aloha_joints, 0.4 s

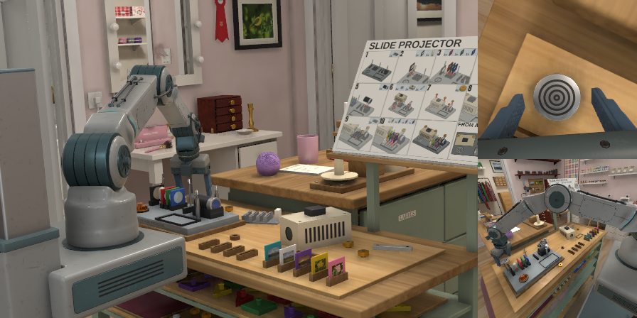R joints -29 65 4 54 -7 46 11, 701 373 50, 24 11 -97, 40 -92 0, 80. Torso joints 509. Base. Camera -792 -1128 505, 74 65 -17, 65 -75 -5
[-0.507, 1.137, 0.066, 0.949, -0.122, 0.798, 0.193, 0.73, 0.509, 0.000, 0.000, 0.000]

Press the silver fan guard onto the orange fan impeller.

[-0.507, 1.180, 0.065, 0.908, -0.123, 0.797, 0.191, 0.37, 0.509, 0.000, 0.000, 0.000]
